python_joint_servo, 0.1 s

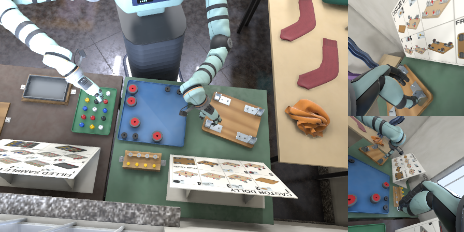R joints 46 104 -41 124 104 -36 13, 469 -300 219, 14 10 -98, 81 57 18, 0, tips 12 34 104, 18 42 105, 4 41 105. L joints 68 13 -35 69 59 -141 140, 623 102 119, 1 2 -100, -63 -78 -2, 38, tips 13 -14 104, 18 -65 105, 3 -65 105. Torso joints 209. Base. Camera 871 -170 1065, -30 14 -94, 26 96 6
right.servo_j([0.806, 1.807, -0.718, 2.159, 1.823, -0.621, 0.233])
right.gripper.move(0.000)
right.move_thumb(0.012, 0.034, 0.104)
right.move_index(0.018, 0.042, 0.105)
right.move_middle(0.004, 0.041, 0.105)
left.servo_j([1.189, 0.227, -0.604, 1.212, 1.025, -2.456, 2.444])
left.gripper.move(0.038)
left.move_thumb(0.013, -0.014, 0.104)
left.move_index(0.018, -0.065, 0.105)
left.move_middle(0.003, -0.065, 0.105)
torso.move(0.209)
base.move(0.000, 0.000, 0.000)

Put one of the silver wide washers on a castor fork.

right.servo_j([0.806, 1.805, -0.718, 2.157, 1.825, -0.621, 0.231])
right.move_thumb(0.013, 0.038, 0.103)
right.move_index(0.017, 0.039, 0.105)
right.move_middle(0.004, 0.040, 0.105)
left.servo_j([1.190, 0.227, -0.606, 1.209, 1.024, -2.453, 2.443])
left.gripper.move(0.039)
base.move(0.011, 0.005, -0.080)
